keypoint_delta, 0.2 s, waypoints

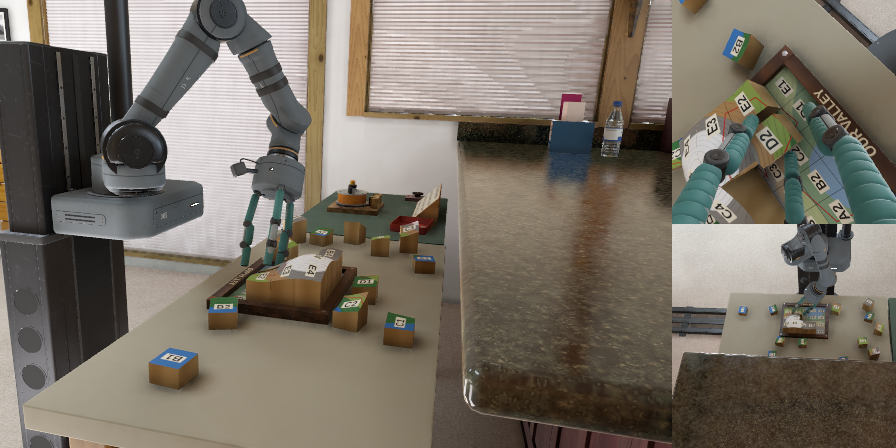R -126 296 929, -10 87 -48, -97 1 22, 60. Base. Camera 361, 1 23 97, 100 -4 0

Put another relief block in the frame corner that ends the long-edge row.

R498499490500502501500501501
